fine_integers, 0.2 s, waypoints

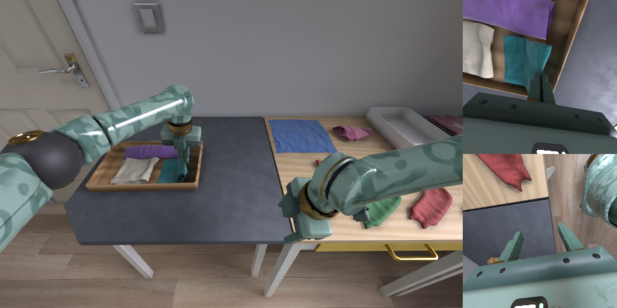R 416 -133 85, 23 17 -96, -97 -2 -24, 70. L 648 156 69, 0 8 -100, 1 -100 -8, 3. Base. Head 0 42. Camera 192 0 501, 74 0 -67, 0 -100 0
41606,-13267,8494,-20634,19744,-676,7001,64801,15606,6861,-30634,-79,40,270,0,0,0,-16,7331

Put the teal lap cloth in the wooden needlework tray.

41605,-13270,8492,-20633,19746,-677,7001,64760,16134,7995,-30895,-79,53,0,-9,3,-1,-23,7336
